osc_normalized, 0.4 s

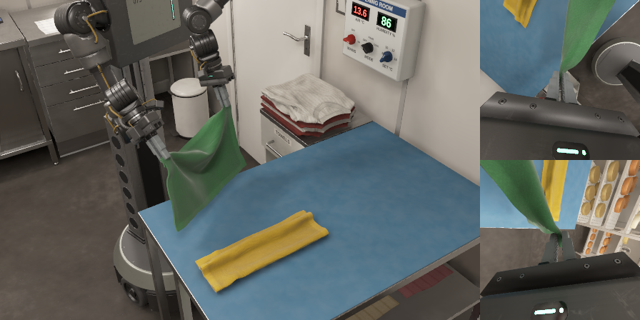R 521 -332 1133, 69 4 -73, 71 21 68, 10. L 443 0 1134, 31 6 -95, -93 -20 -31, 6. Base. Camera 1515 -1043 1959, -57 58 -58, 74 68 -4

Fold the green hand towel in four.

[-0.019, 0.174, -0.041, 0.064, 0.009, -0.054, 0.90, 0.085, 0.205, -0.038, 0.011, -0.018, -0.073, 0.87, 0.000, 0.000, 0.000]
